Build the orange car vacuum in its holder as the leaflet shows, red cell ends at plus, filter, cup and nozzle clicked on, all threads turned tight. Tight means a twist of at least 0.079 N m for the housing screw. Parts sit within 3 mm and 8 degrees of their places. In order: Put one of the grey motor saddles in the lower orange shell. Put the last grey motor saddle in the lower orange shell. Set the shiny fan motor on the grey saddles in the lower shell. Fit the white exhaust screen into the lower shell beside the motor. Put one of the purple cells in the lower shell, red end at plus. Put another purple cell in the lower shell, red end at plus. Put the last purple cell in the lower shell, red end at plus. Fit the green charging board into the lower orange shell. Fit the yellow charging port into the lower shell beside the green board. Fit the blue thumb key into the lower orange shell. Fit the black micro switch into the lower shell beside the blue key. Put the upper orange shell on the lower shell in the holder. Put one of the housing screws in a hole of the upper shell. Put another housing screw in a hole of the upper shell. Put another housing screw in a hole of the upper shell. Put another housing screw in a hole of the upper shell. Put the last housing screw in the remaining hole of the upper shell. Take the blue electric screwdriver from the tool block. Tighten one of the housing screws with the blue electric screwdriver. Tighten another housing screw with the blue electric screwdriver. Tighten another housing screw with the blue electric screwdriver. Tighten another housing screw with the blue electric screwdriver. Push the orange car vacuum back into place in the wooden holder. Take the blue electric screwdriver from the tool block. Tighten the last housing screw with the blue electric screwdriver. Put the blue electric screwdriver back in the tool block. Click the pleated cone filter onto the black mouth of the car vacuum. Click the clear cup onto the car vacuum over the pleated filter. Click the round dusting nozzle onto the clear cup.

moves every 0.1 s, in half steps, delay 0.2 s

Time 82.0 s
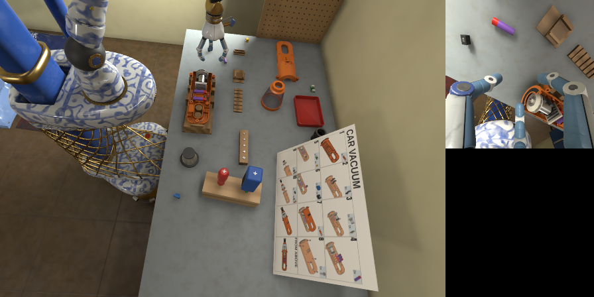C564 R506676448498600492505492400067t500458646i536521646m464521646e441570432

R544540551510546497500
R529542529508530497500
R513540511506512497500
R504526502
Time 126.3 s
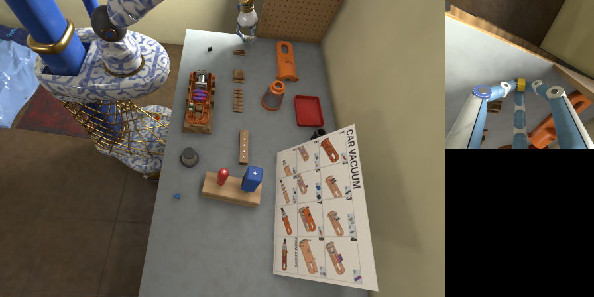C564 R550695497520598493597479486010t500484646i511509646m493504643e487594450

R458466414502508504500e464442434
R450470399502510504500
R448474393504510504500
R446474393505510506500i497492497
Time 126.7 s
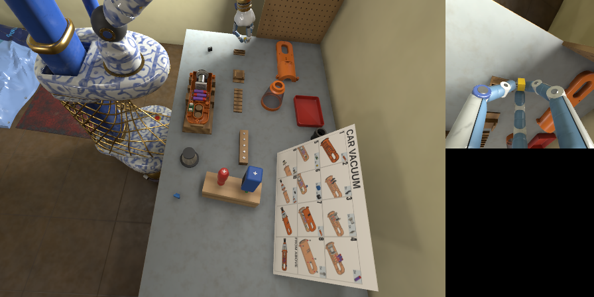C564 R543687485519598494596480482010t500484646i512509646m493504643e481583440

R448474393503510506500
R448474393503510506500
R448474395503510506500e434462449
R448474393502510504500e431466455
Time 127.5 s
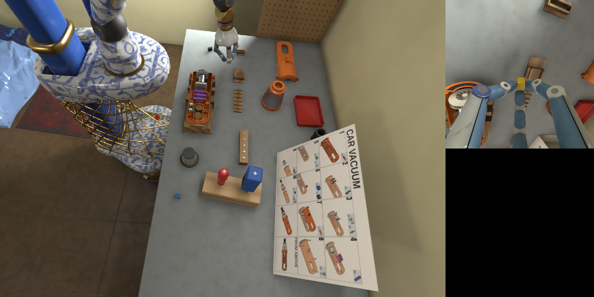C564 R521675438515599498593485467010t500484646i513508646m493504643e452562417

R444482392503512508500
R444488394505512509500
R442494396505512509500
R440500396505512509500e477502472
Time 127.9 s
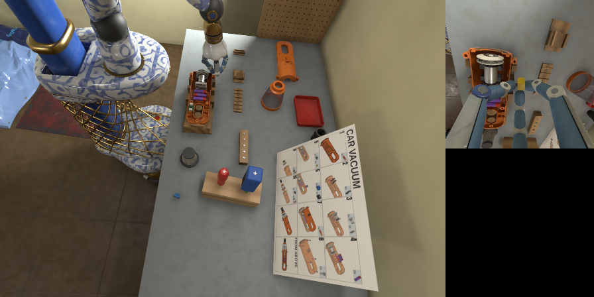C564 R509671415511599500591490459010t500484646i513508646m493504643e438558415

R438506396507512511500
R440512396508514513500
R441518402506514513500
R453526423503510512500
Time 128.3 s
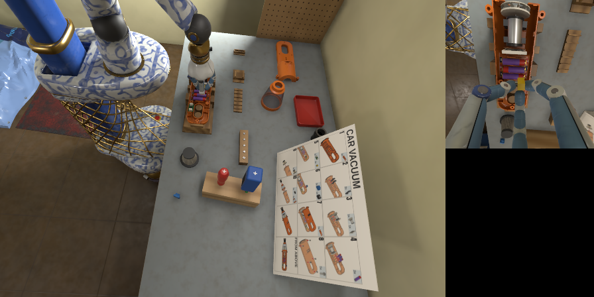C564 R496671392504600505587498451010t500484646i513508646m493504643e432558410

R473534457
R490530483500502502500
R497518494
R500506498
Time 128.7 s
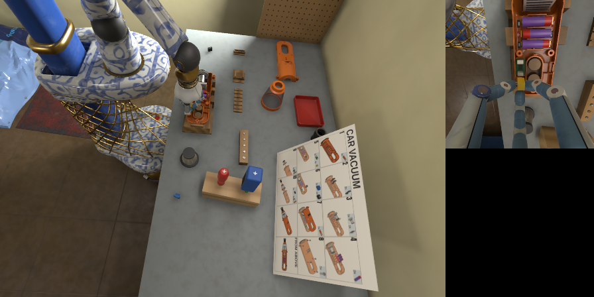C564 R487676376498600508583507445010t500484646i513508646m493504643e432561400

hold
hold
hold
hold
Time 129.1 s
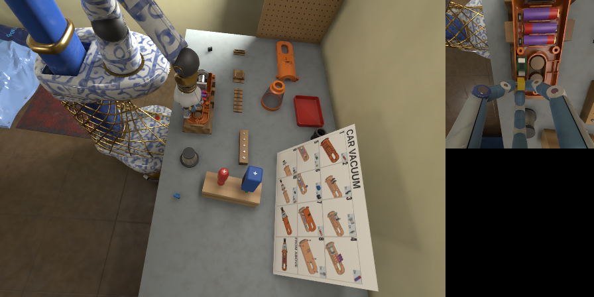C564 R486679375497600508583507444010t500484646i513508646m493504643e433562398

hold
R500500500
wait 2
R500500498503498506500
R500500498507496511500
R500502498508496513500
R500502498507498511500
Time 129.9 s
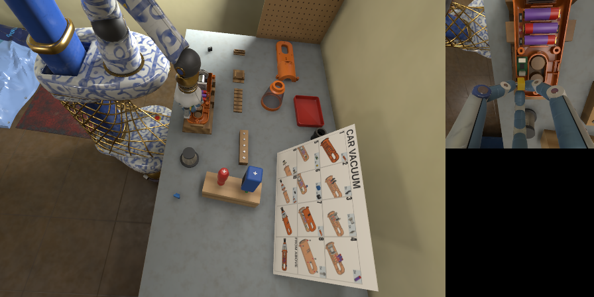C564 R486679375495599510583510446010t500484646i513508646m493504643e434562397

R500500498505498508500
R500500498502498504500
hold
hold
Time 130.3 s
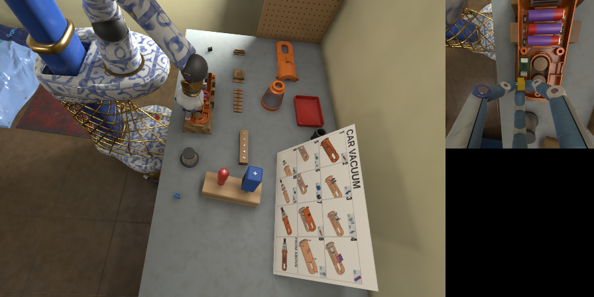C564 R486679375487598514583518448010t500484646i513508646m493504643e436565393

hold
R500502500
R500506500
R500508498
R500508498
R500508498
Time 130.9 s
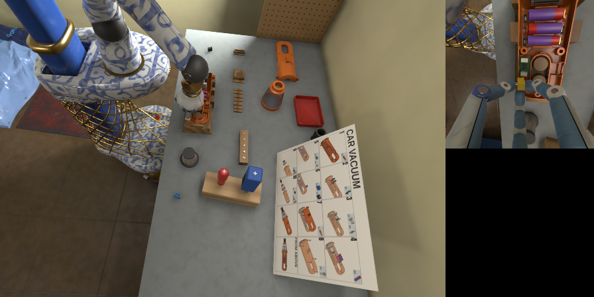C564 R486679375487598514584518448010t500484646i513508646m493504643e437566393

R500508498
R500508498
R500506496
R502504496
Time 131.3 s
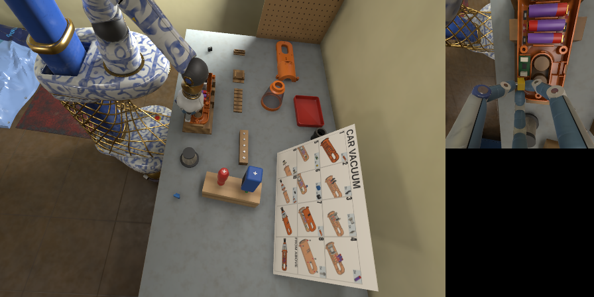C564 R486681374487598514584519448010t500484646i513508646m493504643e437566391

R504502496
R504500496
R504500498496500498500
R500500502487500491500
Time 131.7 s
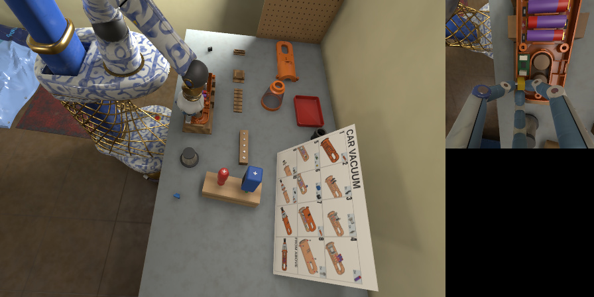C564 R486682373487598514584518448010t500484646i514508646m493504643e438567391

R495500507478498484500
R493502509476498481500
R495502509476500483500
R495502507483500488500
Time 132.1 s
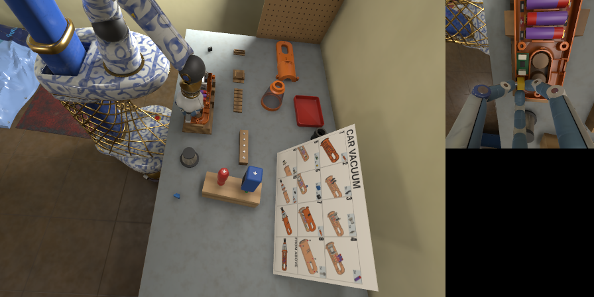C564 R486683373493600505585509447010t500484646i514508646m493504643e436564395

R496502504t499507497
R498502502498500498500
hold
hold
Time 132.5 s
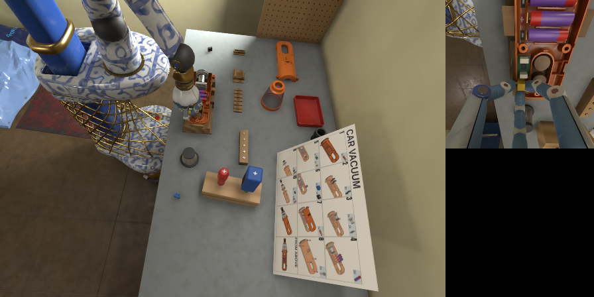C564 R485683374503600493585494447010t500484646i513509646m493504643e434560403

hold
Rt500503498i499496499
Rt500499500i500500501
Ri501501500m499501500
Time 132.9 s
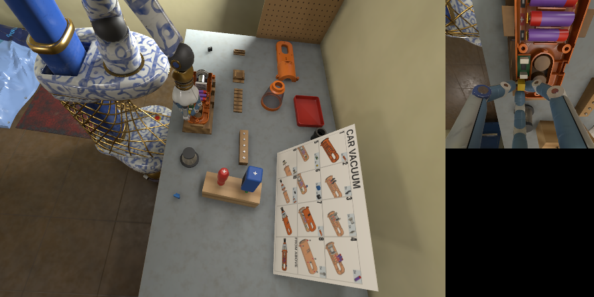C564 R485683374503600492585493447010t500484646i513509646m493504643e434560404

Rt500499500i502501500m498501500
Rt500498500i503501500m497502500
Ri504501500
R500500500t500498500i504502501
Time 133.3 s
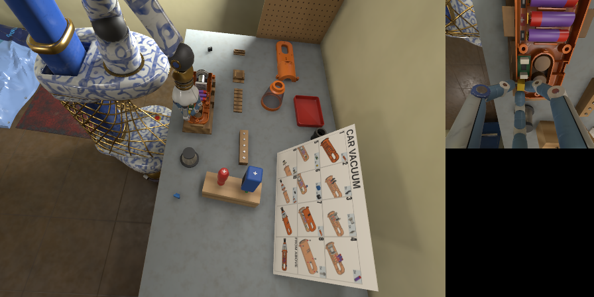C564 R485683375503600492585493447012t500482646i513509645m492505643e434560404

Ri505502501
R500498500
R500494500i505502502
R500484500t500501500
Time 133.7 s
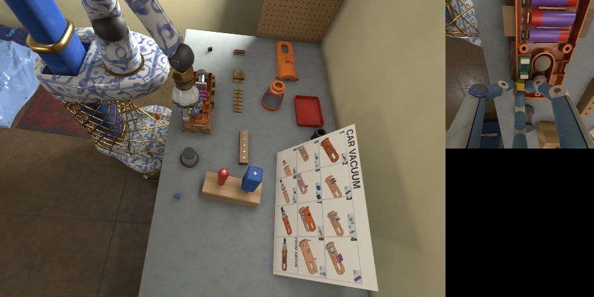C564 R485683374503600492585494447016t500480646i514510645m490506643e434560404

R500474502i501500501m497501501
R498470502t500499500i499499500m495503503
R500472502t500499500m494503503
R500480500m495503503
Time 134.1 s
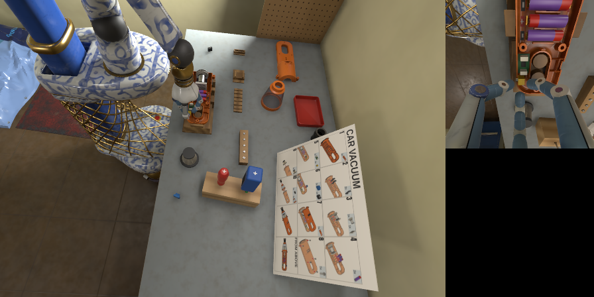C564 R485679375503600492585493447020t500481646i518512647m489507643e432559406

Ri500499500
Rm498501501
hold
hold
R499500490502512500500t500494500i505503500m494503500
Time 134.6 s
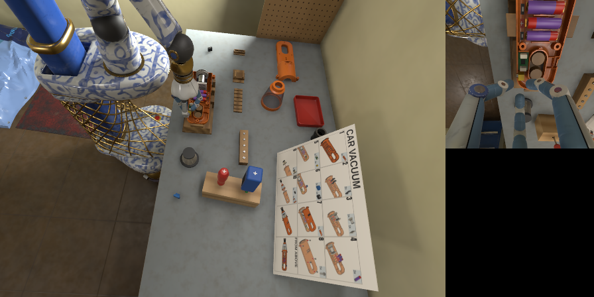C564 R485676375503600492585494447024t500480646i518510647m483510647e431558409

R500500480502526498500
R498502466504544496500e499508476
R497502456506560495500
R496502448506566495500
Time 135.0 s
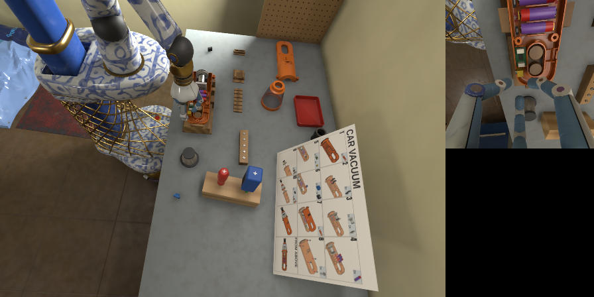C564 R485676372503600493577493436033t500475646i521512647m479512647e431558408

R498502450506566495500
R496502450506568497500
R496502450506568497500
R496502450506566497500
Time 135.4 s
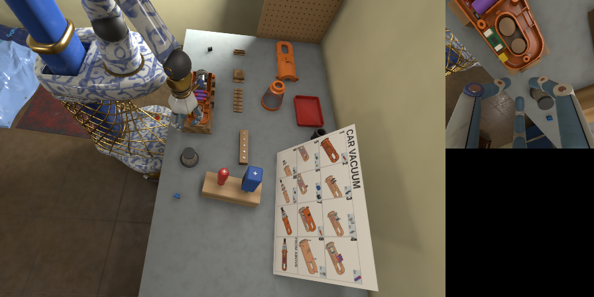C564 R485676361503600497536496407036t500474646i522513647m477513647e432561401

R498502450504566498500
R498504450506568497500
R496502448506568499500
R496502448506566499500e509518473
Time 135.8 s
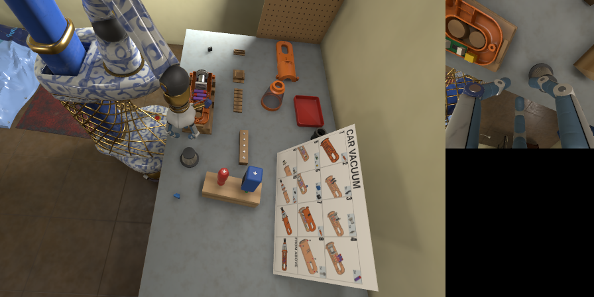C564 R484677350503600500485500401036t500474646i523513647m477513647e435564396

R498502450504566500500e509518473
R496502450504568502500e511518475
R496502450506568501500
R496504450506566501500
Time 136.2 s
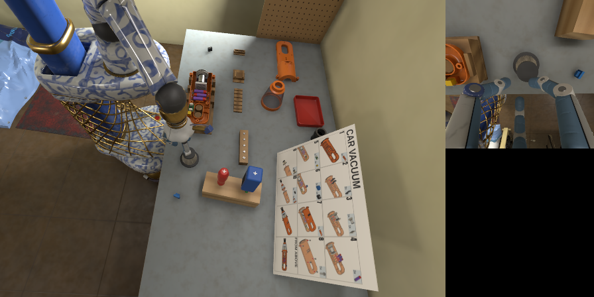C564 R484678339504600503438504421036t500474646i523513647m477513647e438568389

R498502450506568501500
R498502450504568502500
R496502450504566504500
R496502450506566503500
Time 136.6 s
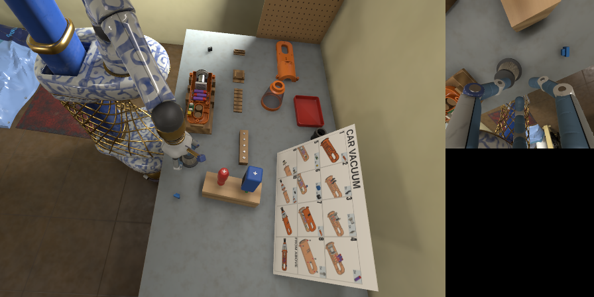C564 R483678328504600506407506463036t500474646i523513647m477513647e441573383

R498504450506568503500
R498504450507566505500
R496502450507568505500
R496502448505568506500e509540469
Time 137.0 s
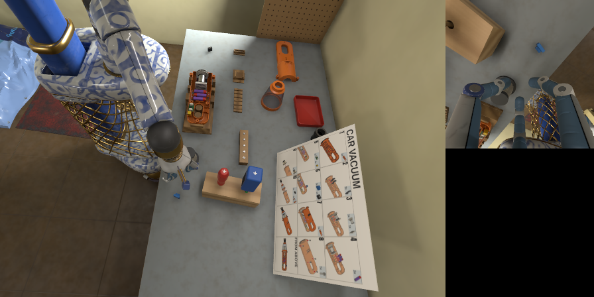C564 R483679317504599509401503513036t500474646i523513647m477513647e446579378

R496504450505566506500
R498510450507566505500
R499518456507562507500
R499530474503540506500
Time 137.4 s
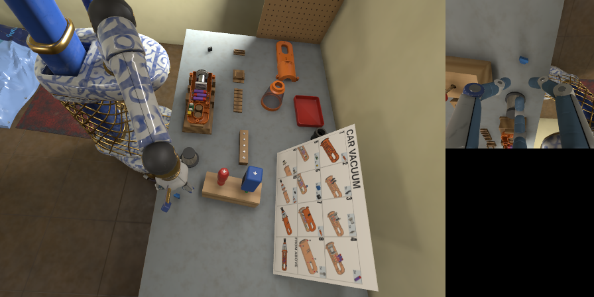C564 R482680306505599512420497560036t500474646i523513647m477513647e449589371

R501536492500518502500
R500526498
R500514500500502500500
hold
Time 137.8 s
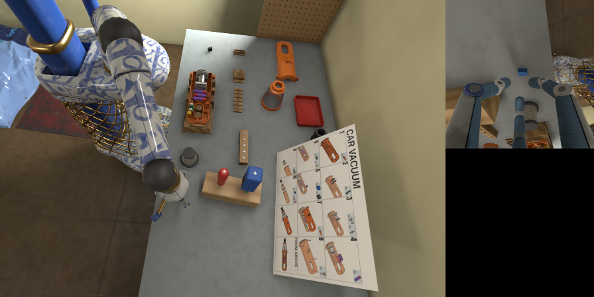C564 R482687301505599513439492579036t500474646i523513647m477513647e451598366

hold
R500500500
hold
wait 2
R498506502
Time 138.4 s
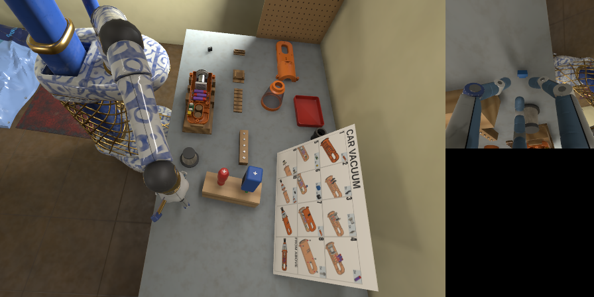C564 R482688301505599513439492579036t500474646i523513647m477513647e452599365

R496516504
R496526504498502498500
R496532504
R496528504
